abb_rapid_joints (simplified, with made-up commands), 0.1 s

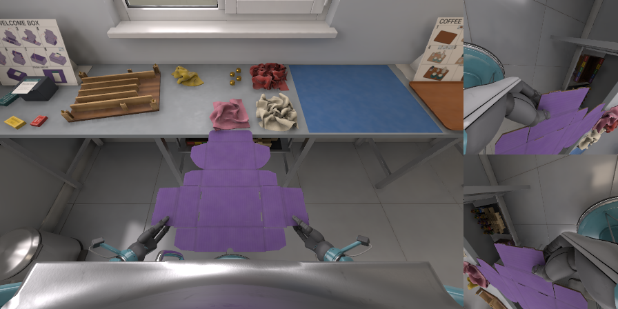R joints 1 57 -73 97 -94 -29 -53, 282 -214 780, 78 62 8, 10 0 -100, 0, tips 16 40 124, 20 52 124, 7 52 125. L joints 5 58 -80 97 -91 -33 -53, 279 220 780, 79 -61 8, -10 0 99, 0, tips 17 -41 124, 22 -52 125, 6 -52 125. Torso joints 382. Base. Head 0 56. Camera 115 0 1426, 56 0 -83, 0 -100 0
T_ROB_R: MoveAbsJ [0.6,56.5,-73.1,97.3,-93.6,-29.1,-53.2], v10, fine, tool0;
T_ROB_R: g_MoveTo 0.0;
T_ROB_R: Set_thumb [15.7,40.5,123.7];
T_ROB_R: Set_index [19.7,52.3,124.4];
T_ROB_R: Set_middle [7.4,51.7,124.8];
T_ROB_L: MoveAbsJ [4.9,57.6,-79.8,97.3,-91.4,-33.1,-52.8], v10, fine, tool0;
T_ROB_L: g_MoveTo 0.0;
T_ROB_L: Set_thumb [17.0,-40.6,124.1];
T_ROB_L: Set_index [22.1,-52.5,124.5];
T_ROB_L: Set_middle [6.1,-52.1,124.9];
Set_torso [382.1];
Set_base [0.0,0.0,0.0];
Set_head [0.0,56.2];

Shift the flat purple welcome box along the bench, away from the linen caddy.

T_ROB_R: MoveAbsJ [0.2,56.8,-73.2,97.6,-94.1,-29.9,-53.0], v20, fine, tool0;
T_ROB_R: Set_thumb [19.1,71.8,106.8];
T_ROB_R: Set_index [19.7,33.5,114.5];
T_ROB_R: Set_middle [4.8,37.2,116.1];
T_ROB_L: MoveAbsJ [4.5,57.8,-79.9,97.5,-91.8,-33.8,-52.7], v20, fine, tool0;
T_ROB_L: Set_thumb [21.3,-72.8,107.0];
T_ROB_L: Set_index [19.8,-32.8,114.0];
T_ROB_L: Set_middle [5.1,-40.0,118.3];
Set_base [-10.9,0.0,0.0];
